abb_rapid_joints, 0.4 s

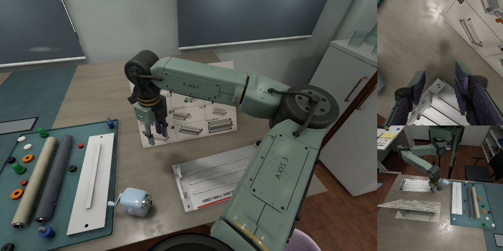R joints 42 101 -82 114 -76 93 15, 647 124 890, 0 -1 -100, 85 -52 0, 40. Torso joints 614. Base. Head 2 45. Camera 237 3 1346, 71 2 -70, 3 -100 0
MoveAbsJ [41.9,101.4,-81.5,114.2,-76.3,93.2,14.9], vmax, fine, tool0;
g_MoveTo 40.3;
Set_torso [613.6];
Set_base [0.0,0.0,0.0];
Set_head [1.8,44.7];

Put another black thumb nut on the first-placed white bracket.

MoveAbsJ [25.8,101.4,-83.3,109.5,-77.1,92.6,11.2], vmax, fine, tool0;
Set_head [1.9,44.8];
